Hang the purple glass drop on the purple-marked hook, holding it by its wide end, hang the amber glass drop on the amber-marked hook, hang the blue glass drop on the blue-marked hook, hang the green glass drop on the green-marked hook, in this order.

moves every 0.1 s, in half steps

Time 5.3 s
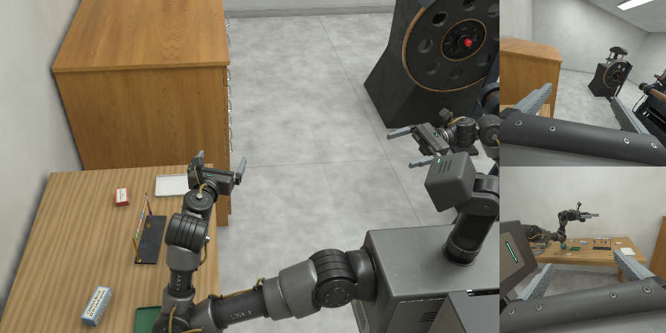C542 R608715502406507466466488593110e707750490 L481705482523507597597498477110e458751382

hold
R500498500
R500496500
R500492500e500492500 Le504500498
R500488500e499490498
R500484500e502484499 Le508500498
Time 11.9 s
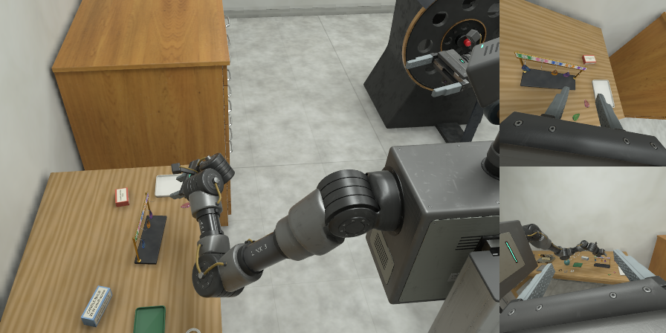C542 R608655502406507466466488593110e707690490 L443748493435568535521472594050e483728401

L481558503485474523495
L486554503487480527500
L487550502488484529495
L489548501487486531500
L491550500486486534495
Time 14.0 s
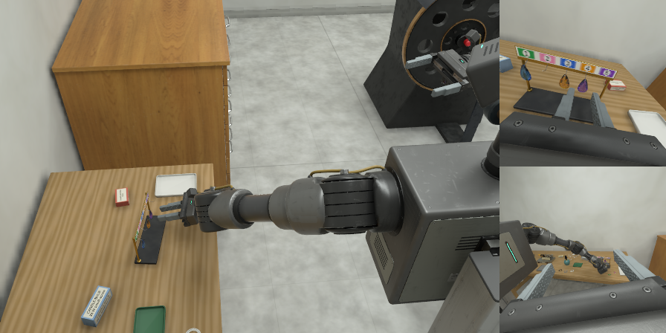C542 R608655502406507466466488593110e707690490 L426778494404528501501500600031e480710437

L466514499500502500500
L470510499
L477508498
L484506499
L491504500
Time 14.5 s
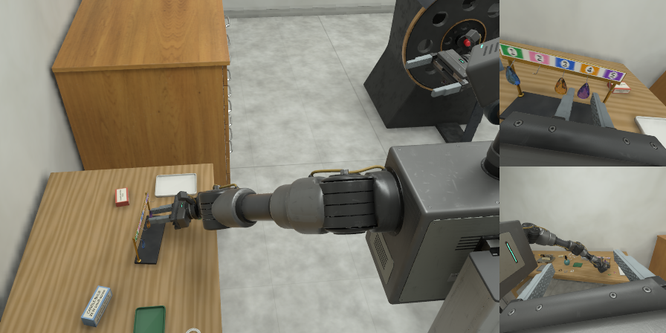C542 R608655502406507466466488593110e707690490 L419781494404527502502500600031e482711439

L496500500
hold
hold
hold
L500500500500500500495
hold
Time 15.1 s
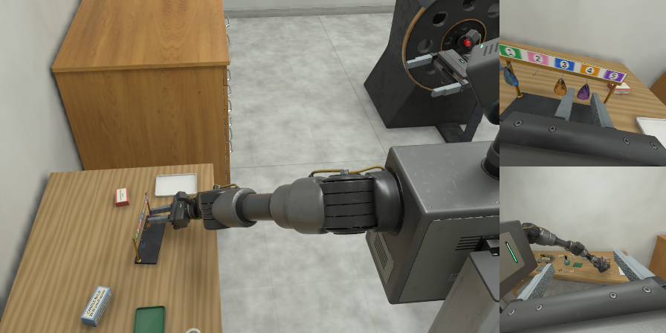C542 R608655502406507466466488593110e707690490 L418781494404528502502500600031e482711439

hold
L502500499500500500495
hold
L500500500500500500495
hold
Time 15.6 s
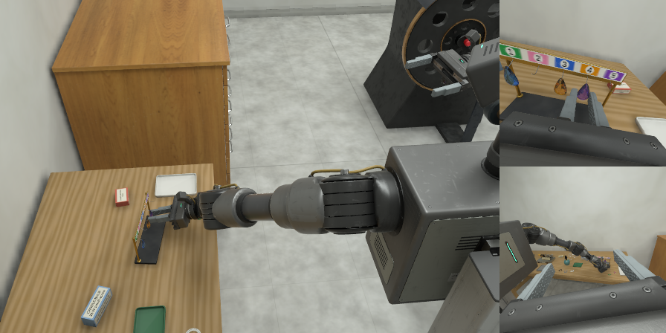C542 R608655502406507466466488593110e707690490 L419781494404528502502500600021e482711439

L500500500500500500495
hold
hold
L504500498499500489500
L506500499500500478500
L509502500501500466500
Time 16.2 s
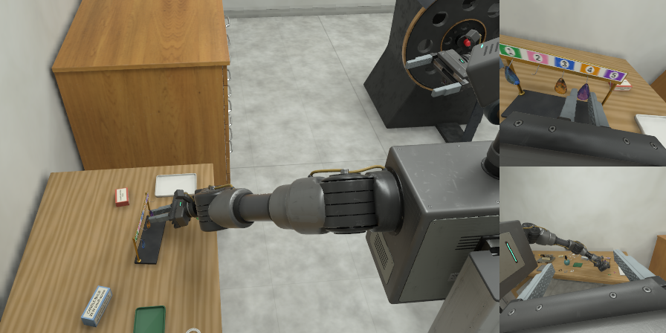C542 R608655502406507466466488593110e707690490 L419781494407536502502500600021e480709437

L511500499501500462500
L512500501500500460500
L512498501498500461500
L512498501500500460500
L512496501500500460500
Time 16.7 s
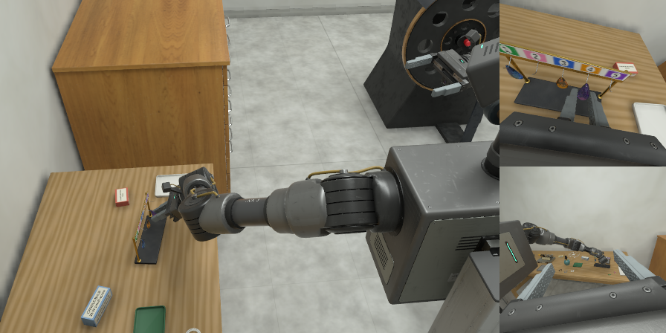C542 R608655502406507466466488593110e707690490 L422780494422563502502500600021e473706429

L511496499498500461500
L512494501498500461500
L513492500499500467500
L514488502500500473500
L515484508
